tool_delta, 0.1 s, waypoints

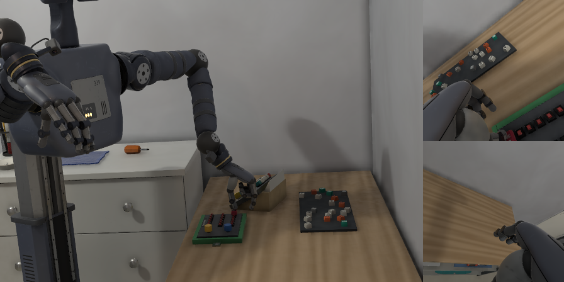R -285 233 1178, 0 100 0, 85 0 -52, 96, tips 15 -12 123, 21 106 124, 4 106 125, -13 107 122, -28 104 102. L 53 624 1958, -4 100 -5, -99 -3 11, 21, tips 15 -22 125, 15 -72 126, 7 -44 74, -10 -40 66, -21 -39 59. Base. Camera 675, -2 21 98, 100 7 0

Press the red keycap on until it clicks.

R499500500 L497501514500499500499t500500500i500500500m500500500r500500500l501500500 B500500500
